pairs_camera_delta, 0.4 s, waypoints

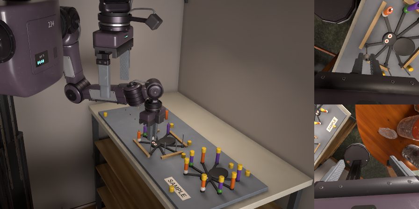R -93 -49 711, -4 91 41, -24 38 -89, 110. L -21 130 1287, -4 91 40, 62 -29 73, 16. Base. Camera 745, 4 -91 -40

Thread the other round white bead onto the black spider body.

R: position x=+0 y=+0 z=+0 | L: position x=+0 y=+2 z=+1 rotation rx=+0.1 ry=+0.0 rz=+0.0 grip=-16 | base forward=+0 left=+0 turn_left=+0.0
